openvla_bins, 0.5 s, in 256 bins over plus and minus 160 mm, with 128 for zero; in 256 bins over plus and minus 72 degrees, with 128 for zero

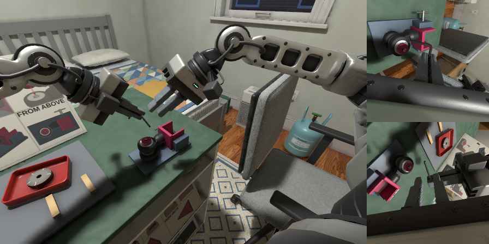R -61 -32 388, -74 58 34, -59 -33 -73, 22. L -117 -23 424, 59 33 74, 59 -80 -11, 4. Base. Camera 1217, 0 -80 -60

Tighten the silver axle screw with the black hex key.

107 145 137 128 127 127 50 128 128 128 128 128 128 1 128 128 128
